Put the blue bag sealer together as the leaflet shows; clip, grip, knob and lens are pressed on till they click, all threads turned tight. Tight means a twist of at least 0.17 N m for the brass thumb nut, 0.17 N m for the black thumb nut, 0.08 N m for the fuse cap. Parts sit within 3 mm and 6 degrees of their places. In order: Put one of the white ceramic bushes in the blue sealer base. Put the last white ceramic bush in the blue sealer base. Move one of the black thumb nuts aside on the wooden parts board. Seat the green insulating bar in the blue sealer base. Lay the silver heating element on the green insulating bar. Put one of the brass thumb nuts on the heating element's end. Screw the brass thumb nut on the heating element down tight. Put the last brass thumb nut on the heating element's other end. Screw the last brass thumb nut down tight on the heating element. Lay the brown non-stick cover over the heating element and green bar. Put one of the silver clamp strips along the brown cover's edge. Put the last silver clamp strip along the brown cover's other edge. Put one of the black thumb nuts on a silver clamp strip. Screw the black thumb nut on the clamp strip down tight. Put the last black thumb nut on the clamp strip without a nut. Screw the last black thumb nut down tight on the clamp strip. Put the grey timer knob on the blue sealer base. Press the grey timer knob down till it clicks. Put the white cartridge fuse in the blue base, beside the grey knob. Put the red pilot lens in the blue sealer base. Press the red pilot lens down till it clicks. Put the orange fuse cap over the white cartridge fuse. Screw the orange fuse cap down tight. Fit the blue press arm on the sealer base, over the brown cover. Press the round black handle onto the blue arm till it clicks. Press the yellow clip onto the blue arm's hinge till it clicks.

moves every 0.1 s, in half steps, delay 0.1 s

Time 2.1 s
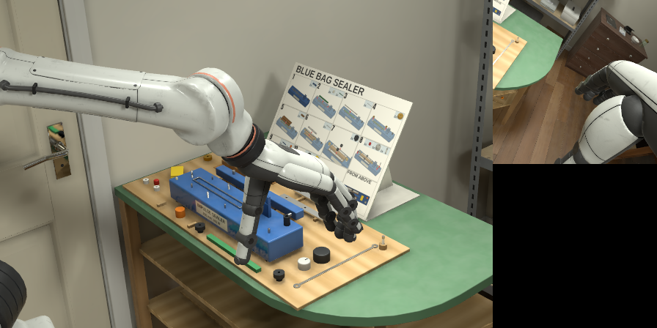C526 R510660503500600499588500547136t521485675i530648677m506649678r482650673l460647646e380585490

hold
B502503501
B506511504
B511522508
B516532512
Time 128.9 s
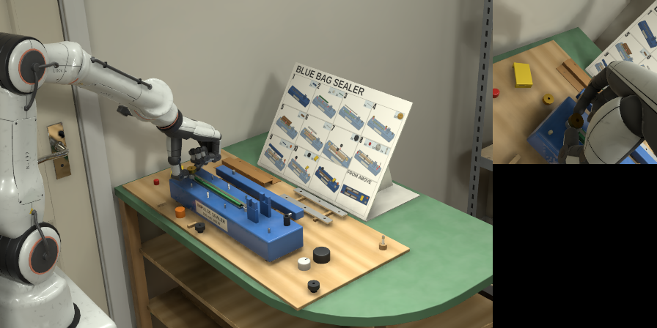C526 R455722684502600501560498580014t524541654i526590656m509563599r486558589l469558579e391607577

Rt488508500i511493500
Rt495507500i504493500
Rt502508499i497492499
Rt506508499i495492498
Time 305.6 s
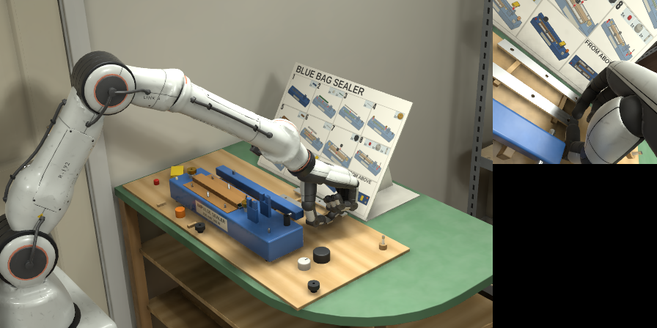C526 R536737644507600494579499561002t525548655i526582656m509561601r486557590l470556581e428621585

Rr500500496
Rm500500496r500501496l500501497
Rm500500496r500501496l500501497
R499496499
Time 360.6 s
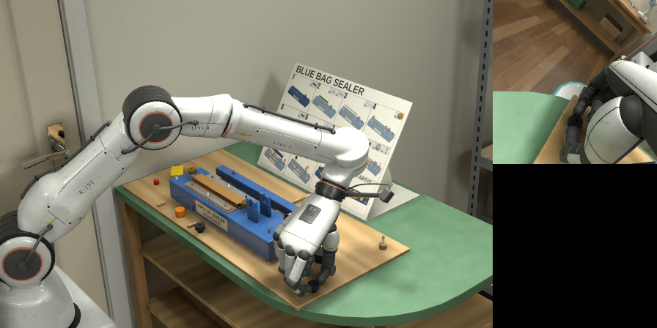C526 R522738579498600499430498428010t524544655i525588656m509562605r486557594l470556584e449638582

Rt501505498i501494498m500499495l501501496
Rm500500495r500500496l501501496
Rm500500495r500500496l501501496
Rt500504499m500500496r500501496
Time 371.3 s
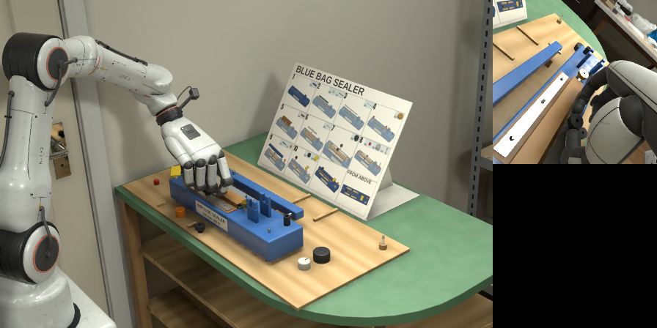C526 R465721656501600498572498430014t519541654i530590657m509563594r486559584l469558576e397612593

Rt490508500i508493500m500500502r500499502
Rt497507499i502493499r500499502l501500502
Rt504508499i497493498m500500502
Rt506508499i495492498
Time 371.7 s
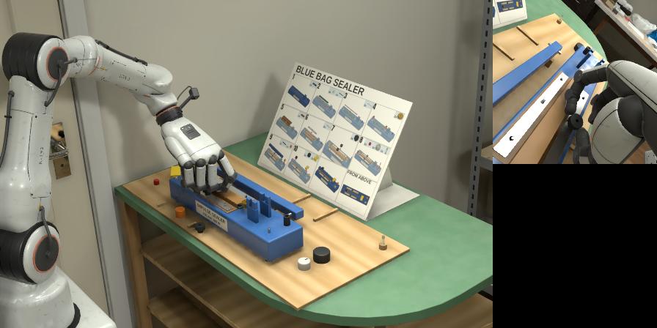C526 R465721656501600498572498430000t508550654i540581656m509563596r486558587l469558578e397612593

Rt506505499i496495498r500500501
Rt506503499i496496498m500500501
Rt507502499i496497498
Rt508502498i495497497l500500501
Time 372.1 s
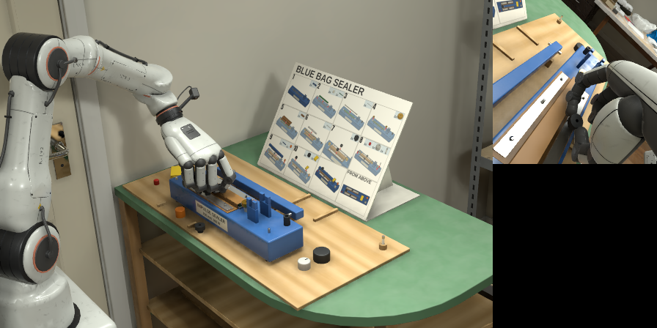C526 R465721656501600498572498430000t511551654i537581657m509563598r486558588l470558579e397612593

Rt509502498i494497497
Rt510503498i493497497r500500501
Rt511504498i494496498
Rt510505497i495495497
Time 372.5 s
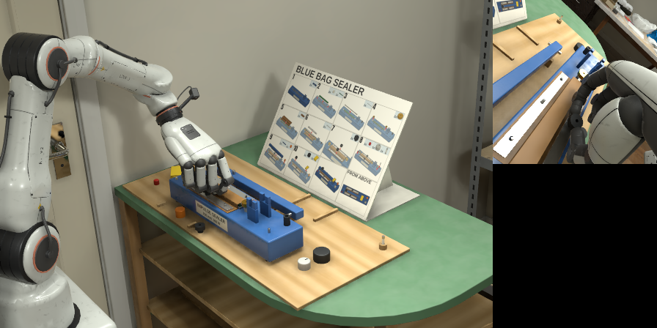C526 R465721656501600498572498430006t518547655i529585657m509563598r486558589l469558580e397612593

Rt508506497i497494497
Rt504499500i498501500m500500501
Rt502496500i499504500
Rt501496500i500504500
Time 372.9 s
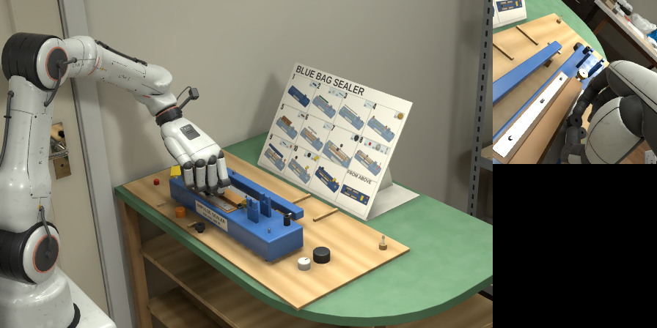C526 R465721656501600498572498430011t524544655i525588657m509563598r486558589l469558580e397612593

Rt496498499i504502499
Rt489501500i510499500
Rt485505500i514495500
Rt487507500i511494500
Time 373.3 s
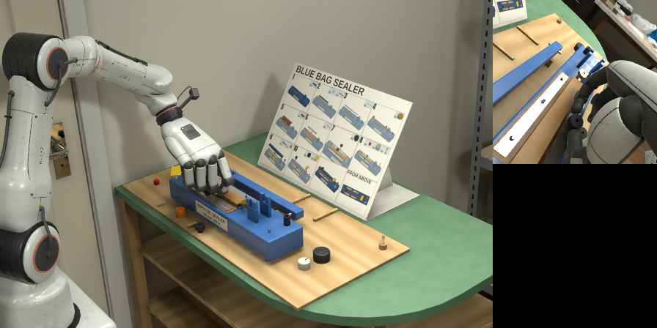C526 R465721656501600498572498430012t516542654i533589657m509563599r486558589l469558580e397612593

Rt495507500i505494500
Rt502508499i499493499
Rt506508499i496492498
Rt507506499i496493498
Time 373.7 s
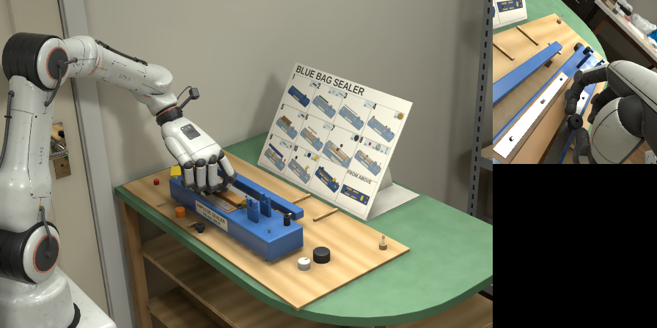C526 R465721656501600498572498430000t509551654i540581656m509563599r486558589l469558580e397612593

Rt506504499i496495498
Rt506503498i495496497
Rt507503498i494496497
Rt509503498i494497497
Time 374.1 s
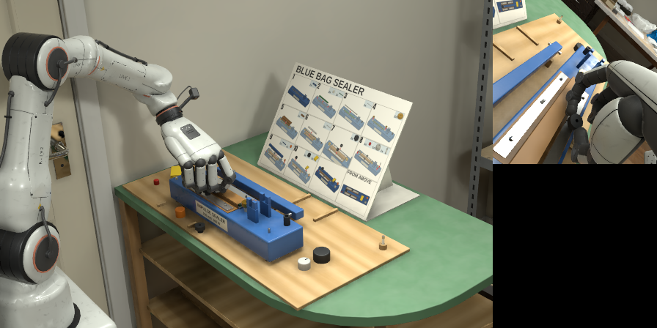C526 R465721656501600498572498430000t511551655i537581657m509563599r486558589l469558580e397612593

Rt511503498i494497497
Rt511504497i493496497
Rt510505497i494495497
Rt508506497i495494497
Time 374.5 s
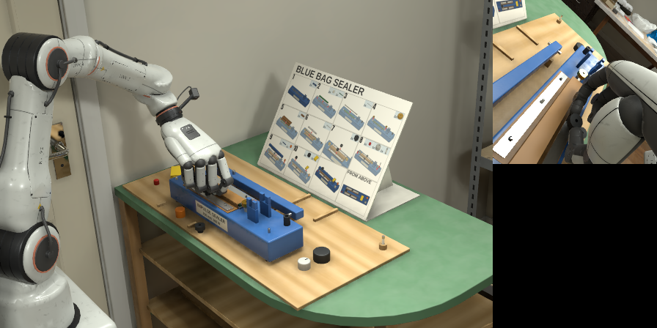C526 R465721656501600498572498430007t521546655i528585657m509563599r486558589l469558580e397612593

Rt504499500i498500500
Rt502497500i499503500
Rt501495500i500505500
Rt498496499i502503499
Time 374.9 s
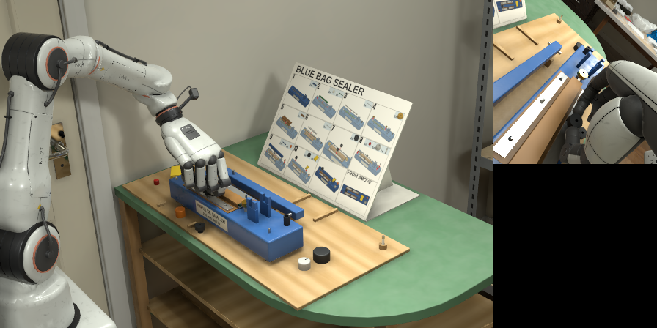C526 R465721656501600498572498430011t524544655i525588657m509563599r486558589l469558580e397612593

Rt492499500i508500500
Rt486504500i513496500
Rt485507500i513493500
Rt491508500i507494500
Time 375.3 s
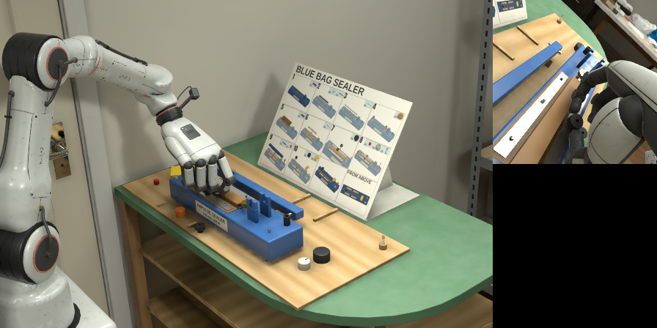C526 R465721656501600498572498430008t510545654i539586657m509563599r486558589l469558580e397612593

Rt499507499i501494499
Rt505508499i496493498
Rt506508499i495492498
Rt506504499i496495498
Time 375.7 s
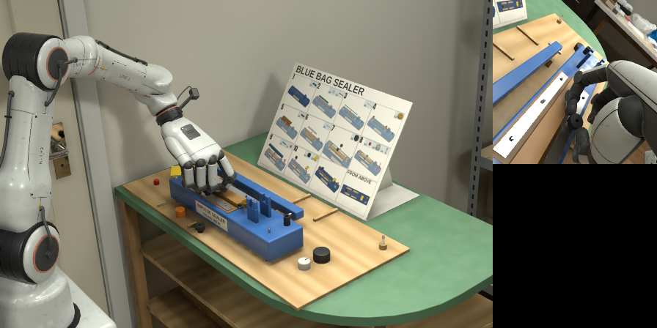C526 R465721656501600498572498430000t509552654i539580656m509563599r486558589l469558580e397612593

Rt506503499i496496498
Rt507502498i495497497
Rt508502498i494497497
Rt509503498i494497497
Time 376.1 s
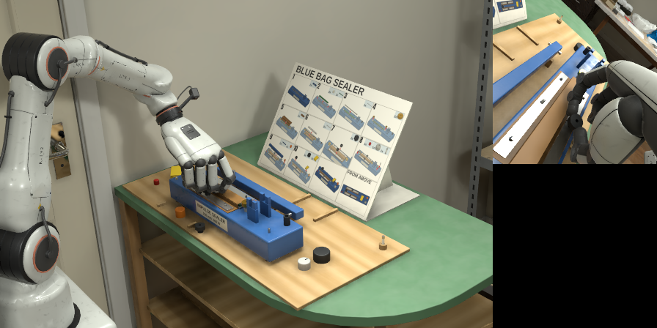C526 R465721656501600498572498430001t512550654i536582657m509563599r486558589l469558580e397612593

Rt509503498i494496498
Rt510504498i495496498
Rt509505497i496495497
Ri497495497
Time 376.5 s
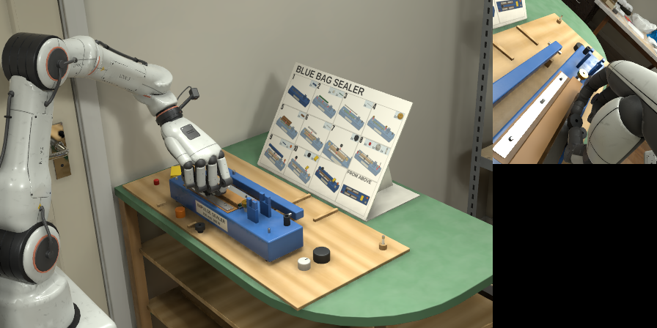C526 R465721656501600498572498430007t522546655i528585657m509563599r486558589l469558580e397612593

Rt503498500i498502500
Rt501495500i499505500
Rt500495500i501505500
Rt494497500i505502500
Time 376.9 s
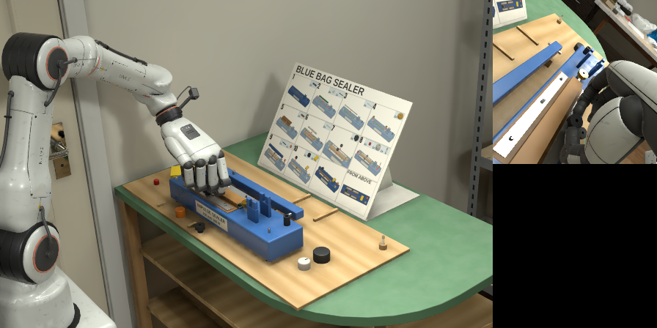C526 R465721656501600498572498430012t524543654i526589657m509563599r486558589l469558580e397612593

Rt488502500i511498500
Rt486506500i514494500
Rt489508500i510493500
Rt496507499i503493499
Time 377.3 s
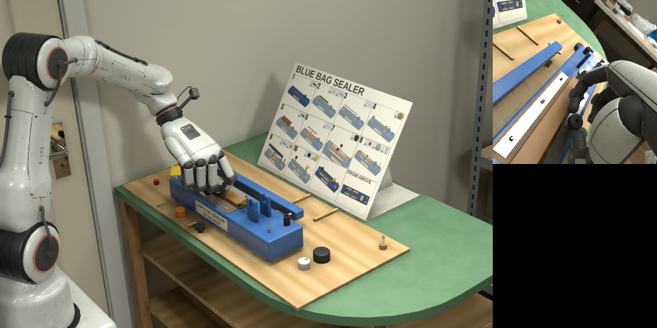C526 R465721656501600498572498430006t509547654i541584657m509563599r486558589l469558580e397612593

Rt503508499i498493498
Rt506508499i495492498
Rt506505499
Rt506503499i496496498
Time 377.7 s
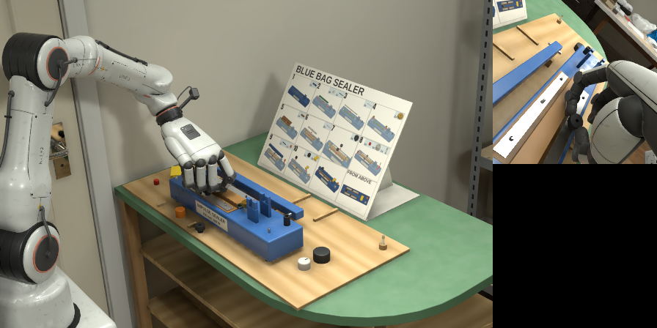C526 R465721656501600498572498430000t510552654i539579657m509563599r486558589l469558580e397612593

Rt506503499i495497498
Rt508502498i495497497
Rt509502498i494497497
Rt510503498i494497497
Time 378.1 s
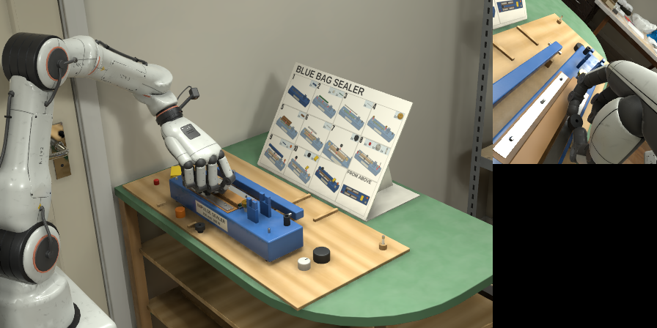C526 R465721656501600498572498430003t514549654i535582657m509563599r486558589l469558580e397612593

Rt510504497i494496497
Rt509505497i495496497
Rt508506497i496495497
Rt504499500i497501500
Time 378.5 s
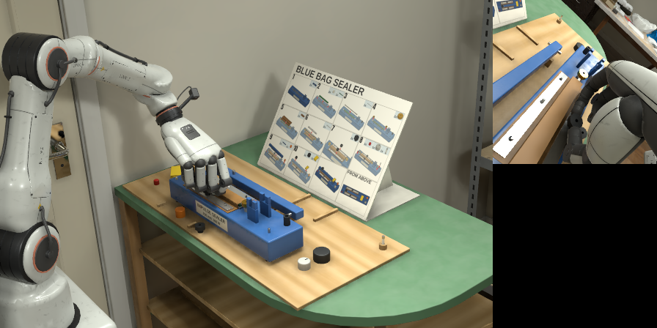C526 R465721656501600498572498430007t521546654i527585657m509563599r486558589l469558580e397612593

Rt502496500i499503500
Rt501495500i500504500
Rt497497500i504503500
Rt491500500i509500500
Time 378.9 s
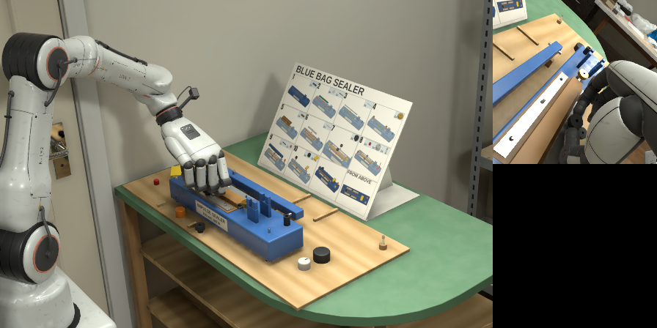C526 R465721656501600498572498430014t523541654i527590657m509563599r486558589l469558580e397612593

Rt486505500i513496500
Rt486507500i511493500
Rt493507500i506493500
Rt500508499i500493499
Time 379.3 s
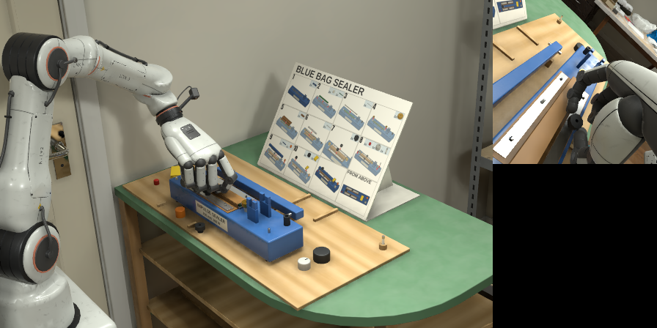C526 R465721656501600498572498430004t507548655i541583657m509563599r486558589l469558580e397612593

Rt505508499i496492498
Rt506508498i495493497
Rt506504499i496495498
Rt507503499i496496498
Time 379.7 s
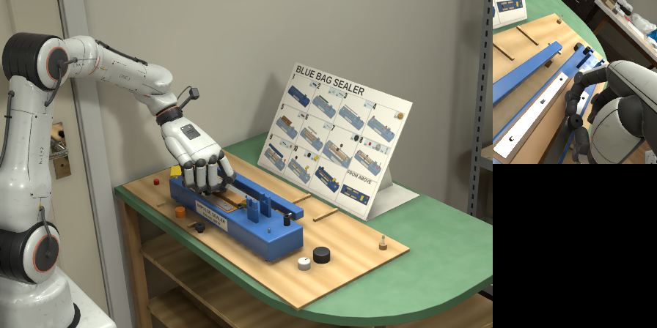C526 R465721656501600498572498430000t510552654i539580656m509563599r486558589l469558580e397612593

Rt507502498i495497497
Rt509502498i494497497
Rt510502498i494497497
Rt511503498i494496498
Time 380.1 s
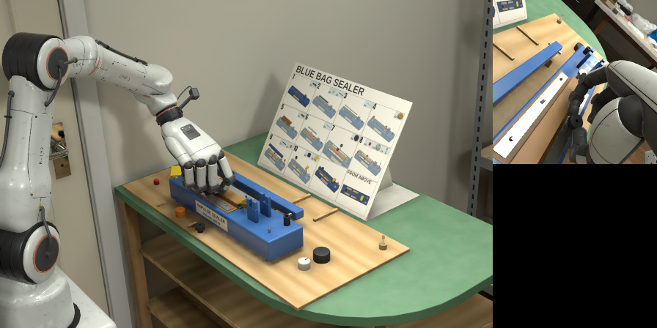C526 R465721656501600498572498430003t514549654i534583657m509563599r486558589l469558580e397612593

Rt510504497i494496497
Rt509506497i495495497
hold
Rt503498500i499502500
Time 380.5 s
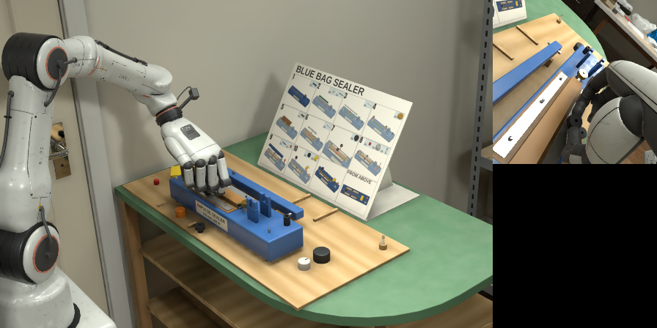C526 R465721656501600498572498430008t522545654i526586657m509563599r486558589l469558580e397612593

Rt501495500i500504500
Rt499496500i501504500
Rt493499500i506501500
Rt487503500i512497500
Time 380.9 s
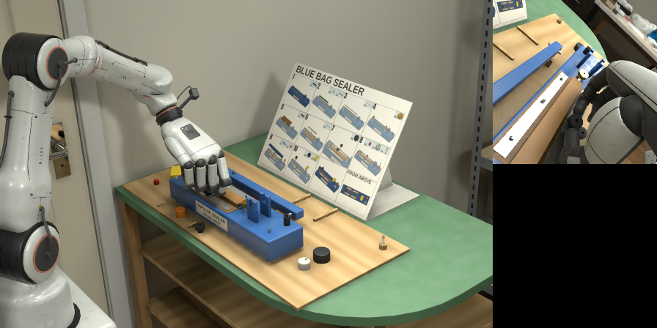C526 R465721656501600498572498430014t521541654i528590657m509563599r486558589l469558580e397612593

Rt486507500i514494500
Rt491507500i509493500
Rt497507499i502494499
Rt503508499i497493498
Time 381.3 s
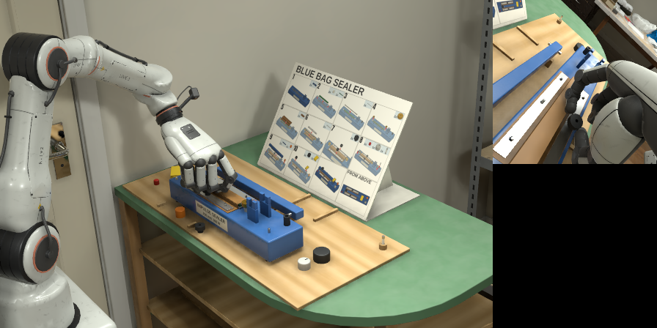C526 R465721656501600498572498430002t508549654i541582657m509563599r486558589l469558580e397612593

Rt506508498i495492497
Rt507505499i496494498
Ri496496498
Rt507503499i495496498
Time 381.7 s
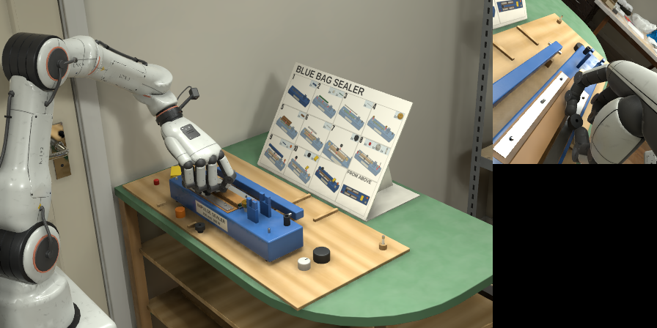C526 R465721656501600498572498430000t510551654i539580656m509563599r486558589l469558580e397612593

Rt508503498i494497497
Rt509503498i493497497
Rt510503497i493496497
Rt510504497i494496497
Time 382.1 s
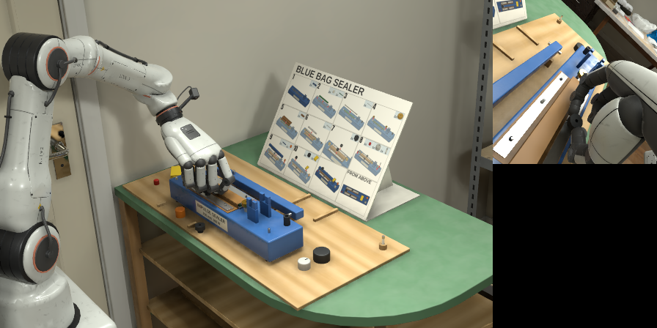C526 R465721656501600498572498430004t516548655i533584657m509563599r486558589l469558580e397612593

Rt509505497i495495497
hold
Rt503498500i498501500
Rt501495500i499504500
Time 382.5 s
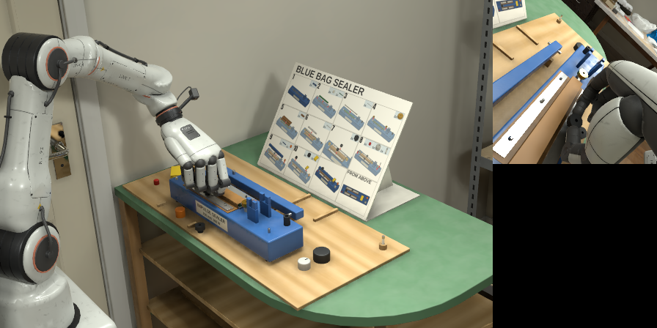C526 R465721656501600498572498430008t523546654i526586657m509563599r486558589l469558580e397612593

Ri500505500
Rt496497500i505503500
Rt489501500i510499500
Rt485505500i514495500
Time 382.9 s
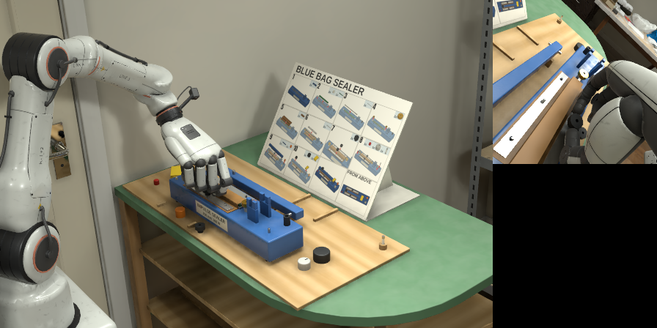C526 R465721656501600498572498430014t522541654i529590657m509563599r486558589l469558580e397612593

Rt487507500i511493500
Rt495507500i505493500
Rt502508499i499493499
Rt506509499i495492498
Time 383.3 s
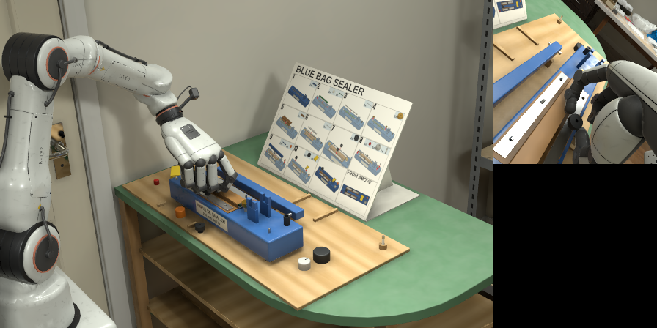C526 R465721656501600498572498430000t508550654i540581656m509563599r486558589l469558580e397612593

Rt506506499i495494498
Rt506504499
Rt506503498i496496497
Rt507502498i495497497
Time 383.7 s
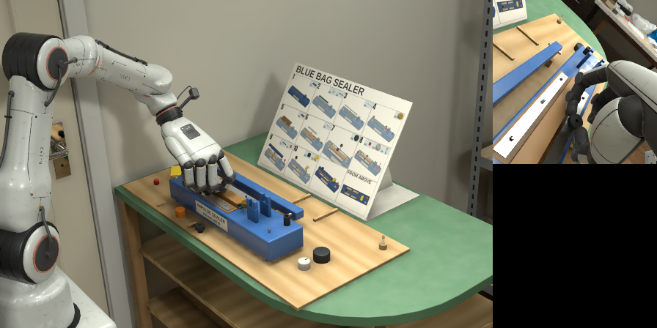C526 R465721656501600498572498430000t511552655i538580657m509563599r486558589l469558580e397612593

Rt508502498i494497497
Rt510503498i494497497
Rt510503498i494497498
Rt509504497i494496497
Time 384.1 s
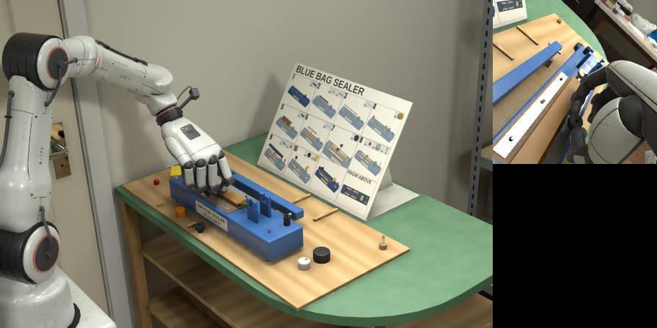C526 R465721656501600498572498430005t517548655i532584657m509563599r486558589l469558580e397612593

Rt508505497i495495497
Rt504499500i497501500
Rt502497500i499503500
Rt501495500i500505500
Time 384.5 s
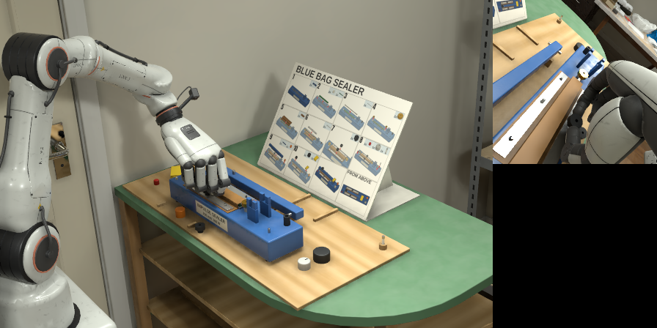C526 R465721656501600498572498430009t523545655i525586657m509563599r486558589l469558580e397612593

Rt498496500i502503500
Rt492499500i508500500
Rt487504500i513496500
Rt486507500i513494500
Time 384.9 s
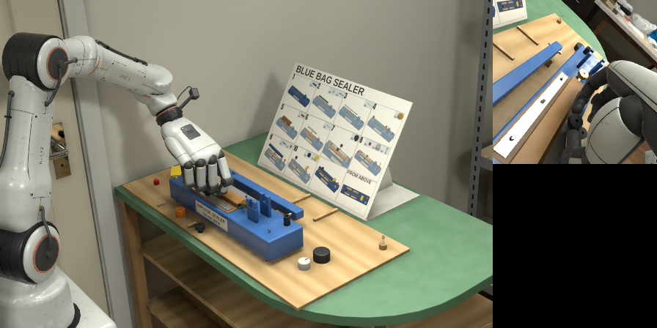C526 R465721656501600498572498430014t518541655i531589657m509563599r486558589l469558580e397612593

Rt491508500i507494500
Rt499507499i501493499
Rt504508499i496492498
Rt506508498i495492497
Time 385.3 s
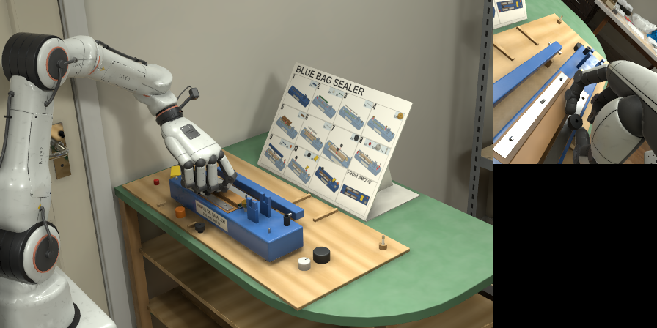C526 R465721656501600498572498430000t508551654i540581656m509563599r486558589l469558580e397612593

Rt506504499i496495498
Rt506503499i496496498
Rt507502499i495497498
Rt508502498i494497497
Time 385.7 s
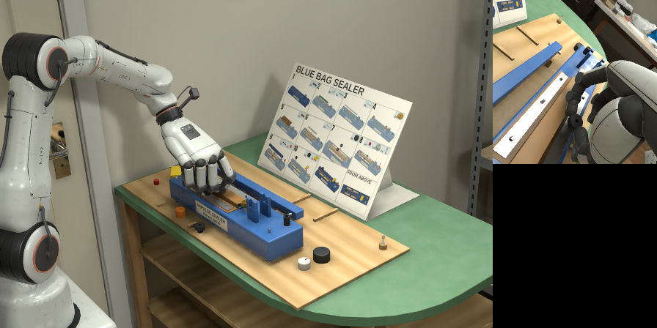C526 R465721656501600498572498430000t511551655i537581657m509563599r486558589l469558580e397612593

Rt509502498i494497497
Rt510503498i494497497
Rt510504497i494496497
Rt509505497i495495497
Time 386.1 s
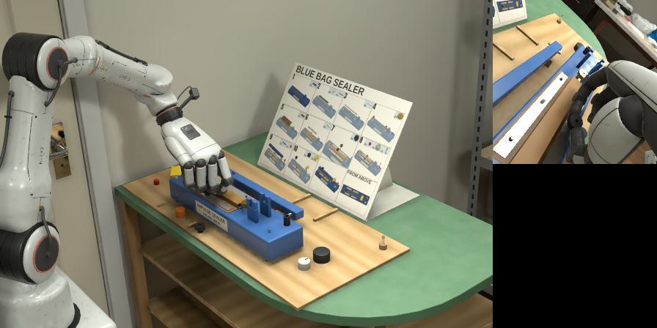C526 R465721656501600498572498430006t518547655i530585657m509563599r486558589l469558580e397612593

Rt507506497
Rt503498500i498502500
Rt502496500i500504500
Rt500496500i501504500
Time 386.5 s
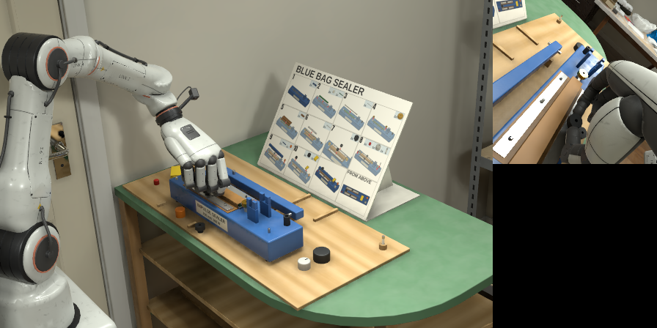C526 R465721656501600498572498430011t524543654i525588657m509563599r486558589l469558580e397612593

Rt495498500i506502500
Rt488502500i511498500
Rt486506500i514494500
Rt489508500i510493500
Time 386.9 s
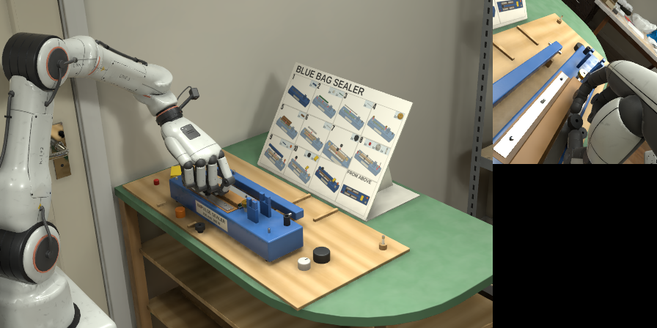C526 R465721656501600498572498430012t515543654i534588657m509563599r486558589l469558580e397612593

Rt496507500i503494500
Rt502507499i497493498
Rt506508498i495492497
Rt506505499i496494498
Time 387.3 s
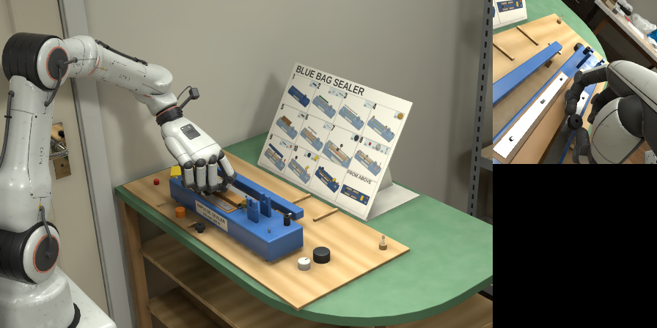C526 R465721656501600498572498430000t509551654i539580656m509563599r486558589l469558580e397612593

Rt506504499i496495498
Rt507503499i496496498
Rt508502498i495497497
Rt510502498i494497497
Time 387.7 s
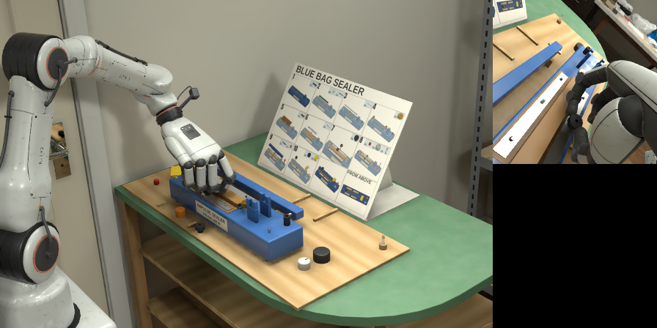C526 R465721656501600498572498430000t511551655i537581657m509563599r486558589l469558580e397612593

Rt510503498i493497497
Rt510504497i493496497
Rt510505497i494495497
Rt509506497i496494497
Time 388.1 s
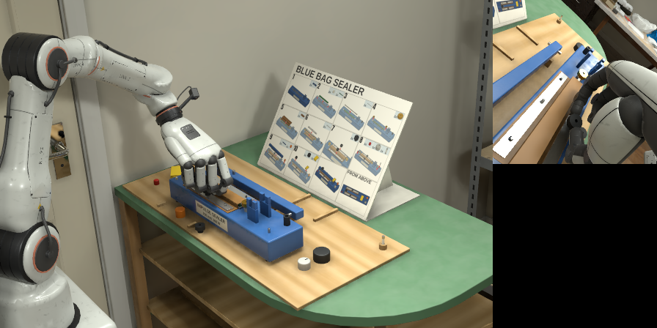C526 R465721656501600498572498430007t520546655i528586657m509563599r486558589l469558580e397612593

Rt504499500i498500500
Rt502496500i500503500
Rt500496500i500504500
Rt497497499i503503499
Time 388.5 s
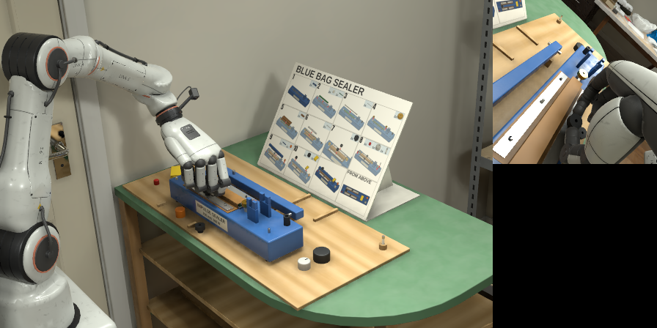C526 R465721656501600498572498430012t524542655i526589657m509563599r486558589l469558580e397612593

Rt491500500i509500500
Rt486504500i514496500
Rt486507500i512493500
Rt493507500i506493500
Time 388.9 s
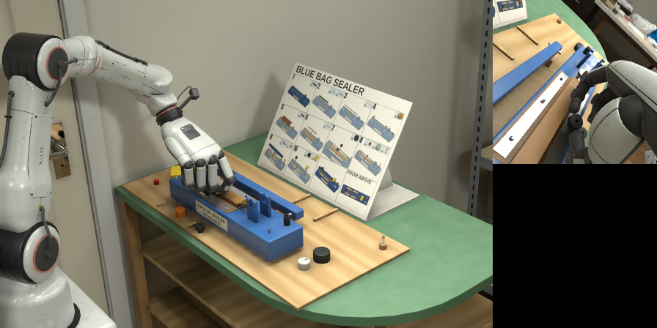C526 R465721656501600498572498430010t512544654i538587657m509563599r486558589l469558580e397612593

Rt500508499i499493499
Rt505508499i495492498
Rt506508499i495493498
Rt506504499i496495498
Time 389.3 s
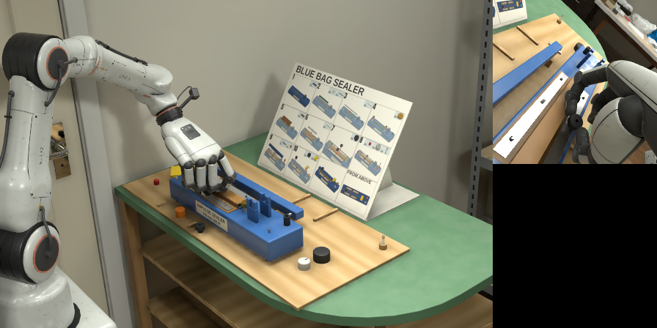C526 R465721656501600498572498430000t509552654i539580656m509563599r486558589l469558580e397612593

Rt507503499i496496498
Rt507503498i495497497
Rt508503498i494497497
Rt509503498i494497497
